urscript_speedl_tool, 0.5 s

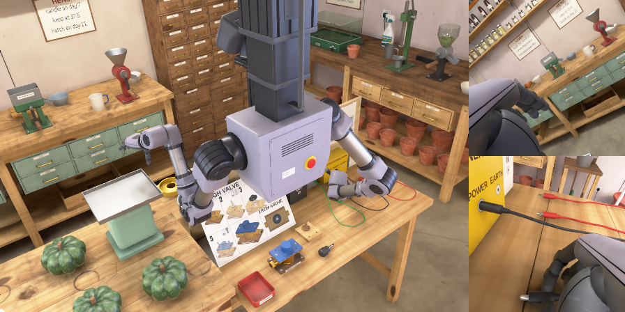R 422 1286 1542, -24 92 31, 92 11 38, 0, tips 14 35 108, 22 55 109, 5 43 67, -12 41 58, -27 38 54. L -454 845 1350, -25 93 25, 68 36 -64, 96, tips 15 12 123, 26 -105 124, 5 -106 125, -16 -106 122, -40 -102 103. Base. Camera 2066, -4 55 83, 100 8 0

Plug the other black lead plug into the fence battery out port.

speedl(in_tool([0.039, -0.070, -0.135, 0.06, -0.07, 0.16]), a=5) # right
rq_move(255) # right
set_thumb([0.000, 0.000, 0.000]) # right
set_index([0.000, -0.001, 0.000]) # right
set_middle([0.000, 0.002, -0.005]) # right
set_ring([0.000, 0.002, -0.003]) # right
set_little([0.000, 0.003, -0.005]) # right
speedl(in_tool([0.000, 0.000, 0.000, 0.00, 0.00, 0.00]), a=5) # left
rq_move(0) # left
set_thumb([0.000, 0.000, 0.000]) # left
set_index([0.000, 0.000, 0.000]) # left
set_middle([0.000, 0.000, 0.000]) # left
set_ring([0.000, 0.000, 0.000]) # left
set_little([0.000, 0.000, 0.000]) # left
set_base([0.000, 0.000, 0.000])
